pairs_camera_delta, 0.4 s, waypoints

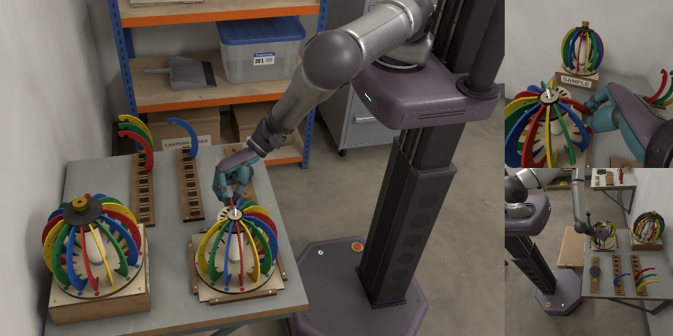R -55 80 1170, -9 97 23, -99 -6 -13, 0, tips 15 40 124, 25 53 126, 6 55 125, -10 38 59, -21 39 55. Base. Camera 991, 1 -74 -67

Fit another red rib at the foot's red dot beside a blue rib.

position x=+0 y=+3 z=+3 rotation rx=+0.1 ry=-0.4 rz=+0.7 thumb thumb_x=+1 thumb_y=+12 thumb_z=-4 index index_x=-2 index_y=-7 index_z=-2 middle middle_x=+0 middle_y=-6 middle_z=-3 ring ring_x=+0 ring_y=+1 ring_z=+0 little little_x=+0 little_y=+1 little_z=+1
